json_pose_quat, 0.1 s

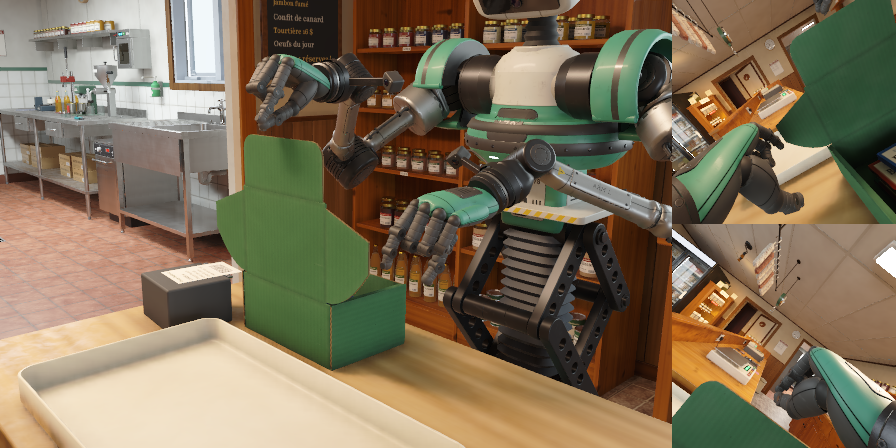R 661 -9 344, 75 11 -66, 65 11 75, 0, tips 15 38 124, 18 49 125, 6 44 68, -10 41 61, -21 40 55. L 571 185 155, 42 -18 -89, -90 1 -43, 47, tips 15 -4 124, 15 -89 126, 6 -43 74, -10 -41 63, -21 -39 59. Base. Camera 1178 751 403, -63 -74 -22, -76 65 0
{"right": {"position": [0.661, -0.009, 0.344], "rotation": [0.274, 0.589, 0.694, 0.311], "gripper": 0.000, "thumb": [0.015, 0.038, 0.124], "index": [0.018, 0.049, 0.125], "middle": [0.006, 0.044, 0.068], "ring": [-0.010, 0.041, 0.061], "little": [-0.021, 0.040, 0.055]}, "left": {"position": [0.571, 0.185, 0.155], "rotation": [0.094, -0.669, 0.704, -0.218], "gripper": 0.047, "thumb": [0.015, -0.004, 0.124], "index": [0.015, -0.089, 0.126], "middle": [0.006, -0.043, 0.074], "ring": [-0.010, -0.041, 0.063], "little": [-0.021, -0.039, 0.059]}, "base": [0.000, 0.000, 0.000]}

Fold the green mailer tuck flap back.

{"right": {"position": [0.663, -0.008, 0.341], "rotation": [0.273, 0.589, 0.693, 0.315], "thumb": [0.015, 0.043, 0.124], "index": [0.018, 0.048, 0.125], "middle": [0.006, 0.044, 0.070], "little": [-0.021, 0.039, 0.056]}, "left": {"position": [0.621, 0.207, 0.169], "rotation": [0.155, -0.618, 0.732, -0.244], "ring": [-0.010, -0.041, 0.065], "little": [-0.021, -0.039, 0.060]}}
